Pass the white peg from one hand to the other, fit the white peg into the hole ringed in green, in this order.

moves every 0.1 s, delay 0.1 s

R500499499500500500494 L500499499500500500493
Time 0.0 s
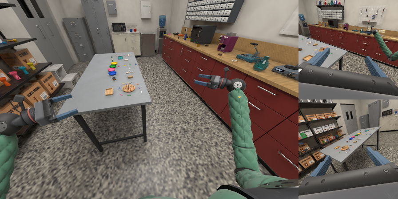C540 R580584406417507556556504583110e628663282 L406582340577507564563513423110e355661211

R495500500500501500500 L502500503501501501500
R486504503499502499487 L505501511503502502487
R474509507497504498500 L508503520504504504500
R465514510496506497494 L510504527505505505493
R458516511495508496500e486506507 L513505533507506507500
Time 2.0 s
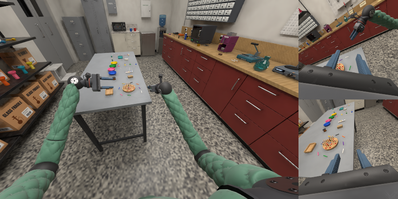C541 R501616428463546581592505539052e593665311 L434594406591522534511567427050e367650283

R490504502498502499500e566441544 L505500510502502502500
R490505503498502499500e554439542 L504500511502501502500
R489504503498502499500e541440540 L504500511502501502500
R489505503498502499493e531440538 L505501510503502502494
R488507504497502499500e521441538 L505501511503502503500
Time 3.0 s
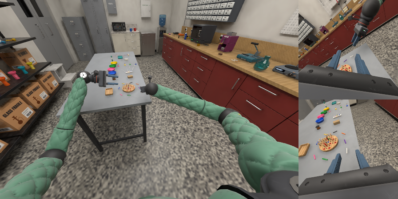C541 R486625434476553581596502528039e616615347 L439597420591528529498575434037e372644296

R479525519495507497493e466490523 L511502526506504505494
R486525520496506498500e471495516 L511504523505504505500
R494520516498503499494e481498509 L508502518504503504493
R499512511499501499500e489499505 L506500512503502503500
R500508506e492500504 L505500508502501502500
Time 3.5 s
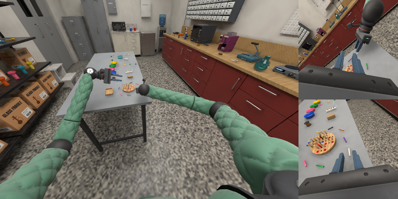C541 R480637443484558580598500520026e606612353 L443599431591532525488579440024e377639306

R499502502e494500503 L502498504501501501500
R500501500
hold
hold
R500498499
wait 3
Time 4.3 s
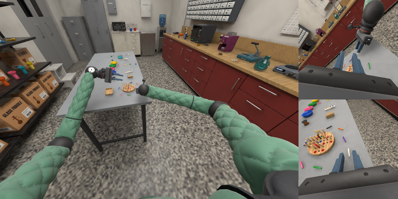C541 R479637444484558580598500520026e606611354 L444599433591533525487580441024e377638307

hold
R500498498 L500497498
R500497498
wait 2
L501498499
hold
R500502501
R499507504e494498503
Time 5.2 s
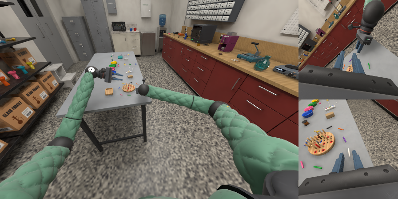C541 R479638444484558580598500520026e606611354 L444598432591533525487580441024e377638308

R499510506e494494505
R499509506e494493506
R500507505e494497504
R500505503e494498503
R500502501e494499503
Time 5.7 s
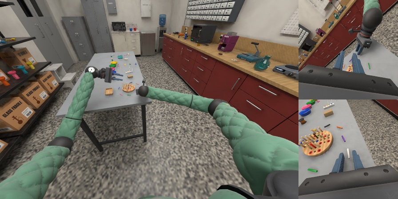C541 R479643447484558580598500520026e605608355 L444599432591533525487580441024e377638307

Re495501502
hold
R500498499500501501474
hold
R500499499500500500500
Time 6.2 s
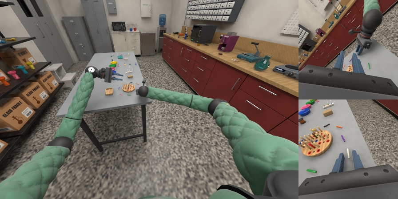C541 R479643447484558580598501519009e605608355 L444598432591533525487580441024e377638307

hold
hold
hold
R500491499501498501500 L503500501501500501500
R500485499502495501500 L507501504502501502500
R501483499503490502500 L509501505502502502500
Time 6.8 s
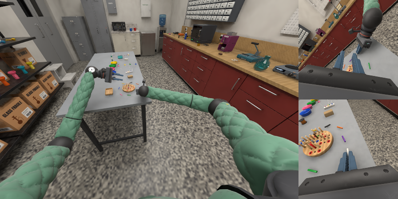C541 R479640447481557580597501523005e606607355 L445599433591534525486580442024e378637308

R501485499504486503500e517491496 L509501506502502502500
R501485500505483504500e521489495 L510503507503502503500
R501484499506481504500e520489495 L512503509504503503500
R501485498506481504500e521489494 L513505511504503504500
R501483498506480504500e520486495 L515505511504503504500
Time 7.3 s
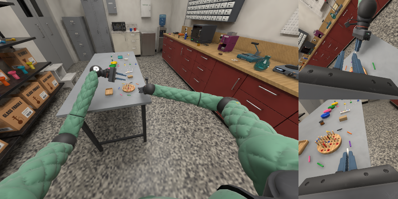C541 R479633447455548575587503550005e618601352 L451602438590537522479582447024e381635313

R500484497506480504500e517483497 L516506510504503504500
R500484497506481504500e515478500 L516506508504503504500
R501484496506481504500e512472503 L517506507505503504500
R500484496506480504500e510463506 L518508507505504504500
R500484496506480504500e506451510 L517506506504504504500
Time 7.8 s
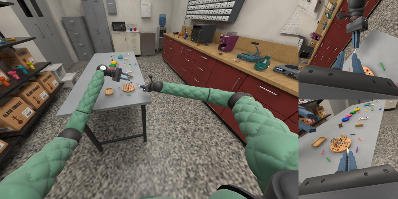C541 R479626446429537560564501576005e627589351 L459606443589542520470584456024e387632318

R500485496505482504500e500441514 L515505503504503504500
R500486496505484503500e492437517 L512504500503502503500
R500487496504485503500e484432519 L509503499502501502500
R500488496504486502500e478431519 L507501499502501501500
R501487497505485502500e472435518 L507502498502502502500
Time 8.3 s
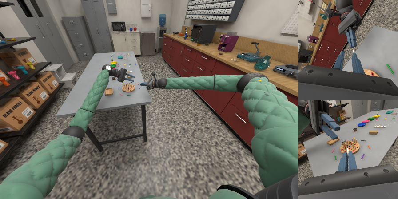C541 R479620444412527540541497591005e626560356 L466609444587545518464585461024e389631320

R501485496505483503500 L509503498502502502500
R501487495504484503500 L508502498502501502500
R500489495504486502500 L506501498502501501500
R500491496503489501500 L505500498
R499492497502492501500 L505500498501501501500
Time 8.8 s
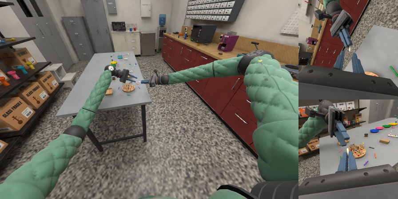C541 R480614443404521518516491598005e618540360 L470610444586547518461585464024e391631321

L503500498
hold
hold
hold
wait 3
L505500498
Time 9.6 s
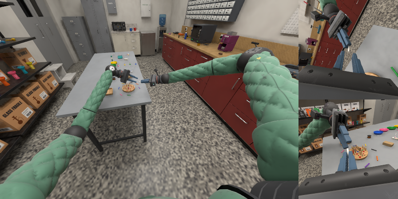C541 R480613443403520515513490599005e617539361 L471611444586548517460585465024e391631321

L510503498500500499500
L512504498
L508503498
L506501498
L504500498
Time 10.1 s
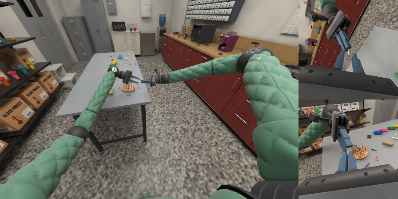C541 R480613443403520515513490599005e617539361 L475613443586547517461585465024e394633321

hold
hold
L499499499500499499476
hold
hold
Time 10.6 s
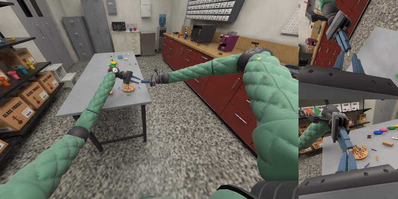C541 R480613443403520515513490599005e617539361 L476613443587547518461585465018e394634320

hold
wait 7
L498497499
hold
hold
hold
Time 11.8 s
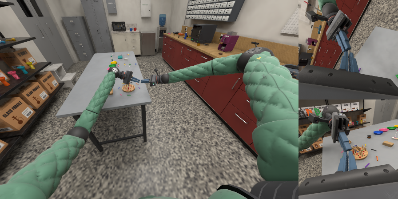C541 R480613443403520515513490599005e617539361 L476613443587547518461585465004e394634321

R500499499501500500513 L499498499501500500500
hold
hold
hold
R503499498500500500508 L497497498500500501500
R509502498 L492494499500500504500
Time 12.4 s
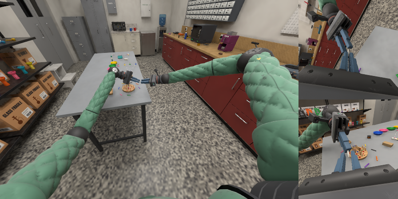C541 R480613443403520515513489599025e617540361 L476613443586547518461585465004e394633320

R518502497500502500500 L487493501501501507500
R525499497500506500500 L483493504501501510500
R528494497500509500500 L481496508502501514500
R525489496500509500500 L479497512502501517500
R520487496500508499500 L477500516502501519500
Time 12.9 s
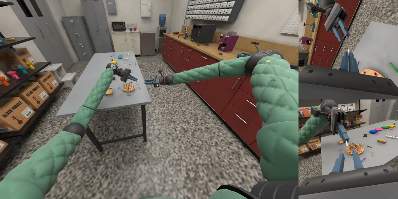C541 R491613442405520523522490597026e630542354 L469611446577561518446578468004e388623325

R515488497500507499500 L476502517502501520500
R509492498500504500500 L478503517503502520500
R504496499 L479503518503502520500
L479503518502501519500
L479503517502501519500
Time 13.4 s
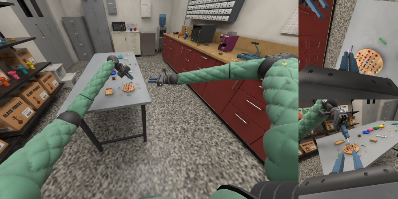C541 R497609441407520531529490595026e635542350 L457613456552583519422556472004e386607334

R499498498 L480504517503501519500
L480504517503501520500
L480506517503501520500
L480507517503501520500
L482510515503501518500
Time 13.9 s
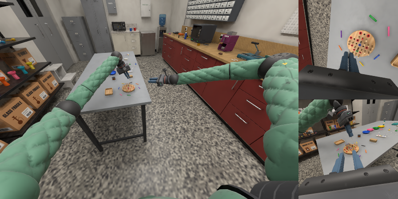C541 R497609441407520531529490595026e635542350 L447617465522595522407527476004e389595339

R499498499500501500500 L485513512502501518500
L491516507502501515500
L497515503502501511500
L499514500502500507500e512499505
L500512499501500504500
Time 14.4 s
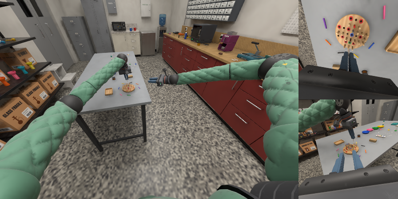C541 R497609441407520532530490595026e636542350 L442625470497597525403502478004e392592342

L499507498
hold
hold
L500498499
hold
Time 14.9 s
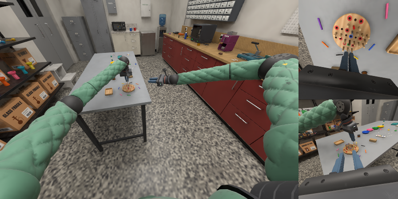C541 R497609441407520532530490595026e636543350 L442628470494597525403500478004e392592341

hold
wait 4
R498499499
hold
hold
hold
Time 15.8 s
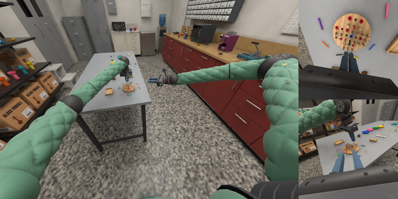C541 R496609441407520531530490595026e635543350 L442628470494597525403500478004e392592341

L500506498
R499498498 L500512498
L500514498
L500510499
L500507499
L500503499
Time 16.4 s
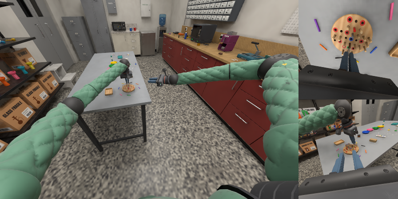C541 R496609441407520531530490595026e636543350 L442634470494597525403500478004e393595341

L499500498
hold
hold
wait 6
L500500499
L500501499
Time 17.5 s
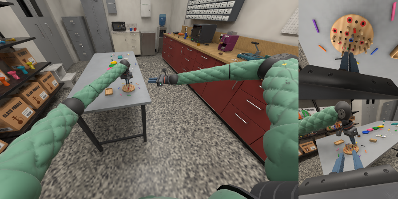C541 R496609441407520531530490595026e636543350 L442635470494597525403500478004e393596341

L500503499
L499503499
L499505499
L499505498
L499504498
